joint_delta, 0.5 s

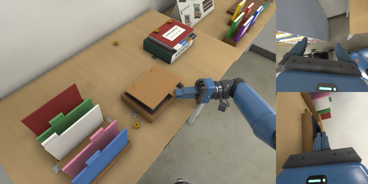R joints 70 -4 70 83 -99 -22, 370 -372 82, 86 51 -6, 8 -2 100, 5. L joints 17 -20 143 0 -83 128, 405 316 241, 62 19 -76, -40 -76 -51, 94. Torso joints 807. Base. Camera 342 40 611, 25 -54 -81, -90 -44 2

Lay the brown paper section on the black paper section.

R499506485487507507515 B500500500
